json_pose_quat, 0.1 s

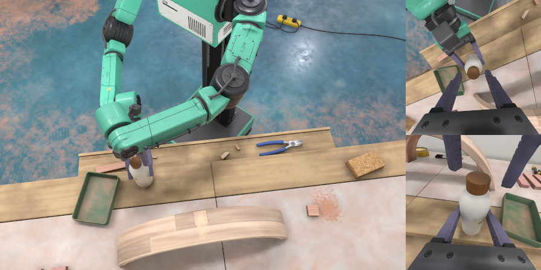R 563 167 71, 58 65 -49, 75 -67 0, 54. L 558 162 173, 0 0 -100, -42 91 0, 56. Camera 701 530 998, -35 -28 -89, -62 79 0
{"right": {"position": [0.563, 0.167, 0.071], "rotation": [0.207, -0.787, -0.353, -0.463], "gripper": 0.054}, "left": {"position": [0.558, 0.162, 0.173], "rotation": [0.000, 0.217, -0.976, 0.001], "gripper": 0.056}}

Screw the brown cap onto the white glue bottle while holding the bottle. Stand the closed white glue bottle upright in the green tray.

{"right": {"position": [0.563, 0.167, 0.073], "rotation": [0.208, -0.787, -0.353, -0.462], "gripper": 0.045}, "left": {"position": [0.554, 0.167, 0.211], "rotation": [0.001, 0.251, -0.968, 0.001]}}
